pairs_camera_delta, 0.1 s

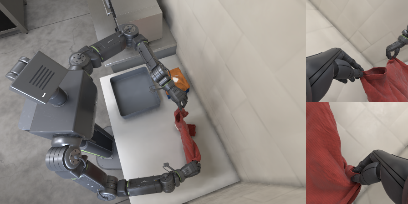R 234 332 922, 60 4 80, 66 -58 -47, 0, tips 11 34 105, 18 42 105, 1 41 106, -10 38 102, -23 40 92. L 141 27 853, 38 67 63, -55 -38 74, 0, tips 14 -38 105, 19 -45 106, 2 -39 106, -10 -38 102, -23 -40 91. Base. Camera 1208, -5 -40 -92

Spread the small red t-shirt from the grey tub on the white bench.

R: position x=-24 y=+17 z=+15 rotation rx=-0.8 ry=-1.4 rz=+0.6 thumb thumb_x=+4 thumb_y=+26 thumb_z=-12 index index_x=-2 index_y=-15 index_z=-7 middle middle_x=+2 middle_y=-9 middle_z=-5 ring ring_x=+0 ring_y=+1 ring_z=+0 little little_x=+0 little_y=+0 little_z=+0 | L: position x=-25 y=+16 z=+17 rotation rx=+0.0 ry=+0.3 rz=+1.6 thumb thumb_x=+2 thumb_y=-25 thumb_z=-12 index index_x=-3 index_y=+17 index_z=-8 middle middle_x=+2 middle_y=+7 middle_z=-4 ring ring_x=+0 ring_y=+0 ring_z=+0 little little_x=+0 little_y=-1 little_z=+0 | base forward=+0 left=+0 turn_left=+0.0
